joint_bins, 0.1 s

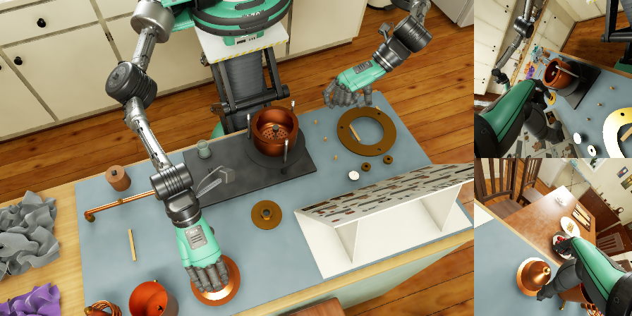R joints 77 36 -54 55 59 -66 8, 697 -309 165, 0 1 -100, 100 7 0, 96, tips 15 -9 124, 21 103 125, 4 103 126, -12 104 122, -28 102 103. L joints 68 55 -53 106 109 -74 -68, 458 122 208, 28 -16 -95, 30 95 -7, 36, tips 15 -12 111, 15 -82 112, 6 -44 75, -10 -40 66, -22 -39 59. Torso joints 312. Base. Camera 928 -279 929, -51 11 -85, 32 95 -7

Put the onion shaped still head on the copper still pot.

130 125 127 122 126 128 130 255 128 128 128 128 128 128 128 128 128 128 128 128 128 128 128 128 128 128 128 128 128 128 96 128 128 128 128 128 128 128 128 128 128 128 128 128 128 128 128 128 128 128
